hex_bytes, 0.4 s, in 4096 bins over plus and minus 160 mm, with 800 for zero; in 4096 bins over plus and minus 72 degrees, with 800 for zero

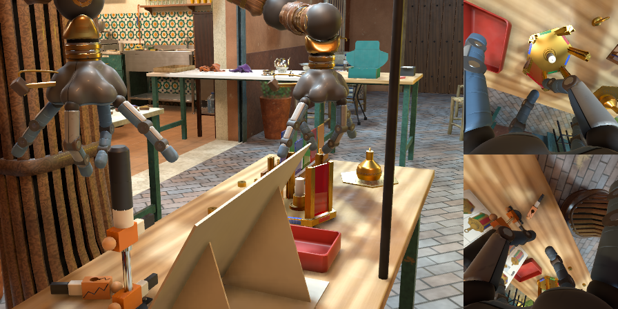R -250 236 896, 0 100 0, 20 0 98, 35, tips 0 -27 179, 146 0 157, 0 27 179, -146 0 158. L 203 282 1201, 0 100 1, -68 -1 73, 18, tips 0 18 178, 131 0 169, 0 -19 179, -130 0 170. Base. Camera 474, 0 24 97, 100 2 0

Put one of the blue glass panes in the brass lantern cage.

8038077FB800800800D2D8008008008008008008008008008008008004E8B9F72480380874DE5A8008008008748007A680080080077B800795800800800
